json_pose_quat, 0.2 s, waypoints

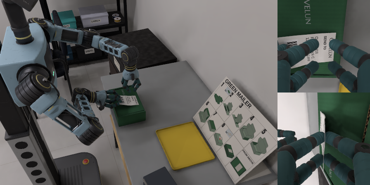R 408 14 891, 92 0 -38, -38 -1 -92, 0, tips 18 -4 131, 19 7 130, -19 5 131, -19 -7 130. L 489 39 936, 0 1 -100, 100 1 0, 13, tips 18 15 132, 19 -14 131, -19 -15 131, -19 14 131. Base. Camera 254 -968 1815, 20 72 -66, 96 -28 -2
{"right": {"position": [0.408, 0.014, 0.891], "rotation": [0.393, -0.590, 0.585, -0.393], "gripper": 0.000, "thumb": [0.018, -0.004, 0.131], "index": [0.019, 0.007, 0.130], "middle": [-0.019, 0.005, 0.131], "ring": [-0.019, -0.007, 0.130]}, "left": {"position": [0.489, 0.039, 0.936], "rotation": [0.005, -0.702, -0.712, -0.002], "gripper": 0.013, "thumb": [0.018, 0.015, 0.132], "index": [0.019, -0.014, 0.131], "middle": [-0.019, -0.015, 0.131], "ring": [-0.019, 0.014, 0.131]}, "base": [0.000, 0.000, 0.000]}

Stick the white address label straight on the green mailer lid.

{"right": {"position": [0.405, 0.014, 0.885], "rotation": [0.377, -0.601, 0.597, -0.375], "thumb": [0.018, 0.005, 0.127], "index": [0.019, -0.004, 0.125], "middle": [-0.019, -0.007, 0.125], "ring": [-0.019, 0.004, 0.125]}, "left": {"position": [0.490, 0.018, 0.894], "rotation": [0.000, -0.702, -0.712, 0.003], "thumb": [0.018, 0.014, 0.131], "index": [0.019, -0.015, 0.131]}}
